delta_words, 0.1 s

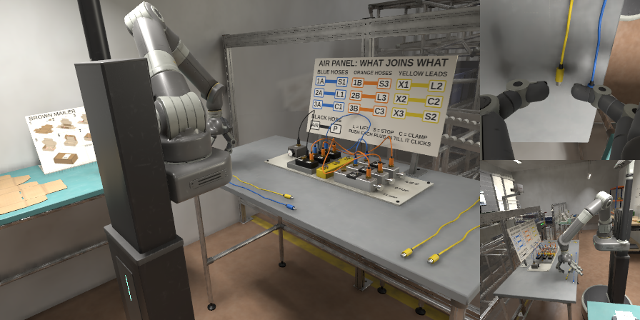R -127 462 1411, -1 100 -1, -81 -1 -59, 27, tips 0 -26 158, 30 123 159, 0 25 161, -30 125 157. Base. Camera 521, -3 32 95, 100 8 0

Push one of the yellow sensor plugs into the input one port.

R left 1 down 9 near 1 cw 2 open 2t500498500i500503497m500501500r500500500 B500500500
